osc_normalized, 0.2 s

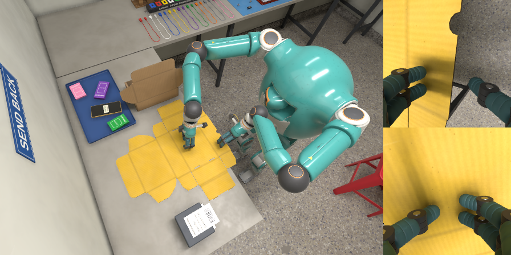R 560 -90 19, 14 5 -99, 20 98 8, 21, tips 0 -17 143, 12 22 146, -12 21 147. L 392 0 6, 47 -9 -88, -88 -3 -47, 49, tips 0 34 145, 12 -32 146, -12 -32 146. Base. Camera 793 280 956, -28 -40 -88, -87 50 5

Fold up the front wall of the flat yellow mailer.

[-0.003, -0.022, 0.000, 0.000, 0.000, 0.000, 0.30, 0.000, -0.009, 0.000, 0.000, 0.000, 0.000, 0.000, 0.000, 0.000, 0.000, 0.000, 0.000, 0.000, 0.000, 0.000, 0.21, 0.000, 0.000, 0.000, 0.000, 0.000, 0.000, 0.000, 0.000, 0.000, 0.000, 0.000, 0.000]
